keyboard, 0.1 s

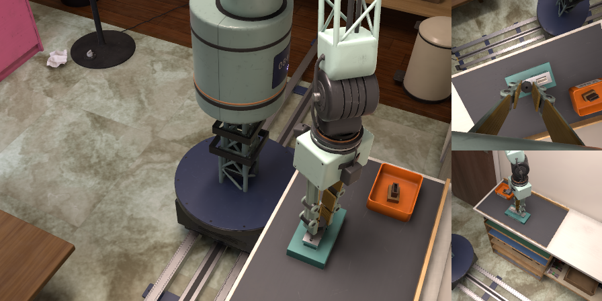R 187 883 654, -1 100 0, 81 1 59, 30. Base. Camera 976, -1 72 69, 100 1 0

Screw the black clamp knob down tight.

> s1 e2 x30
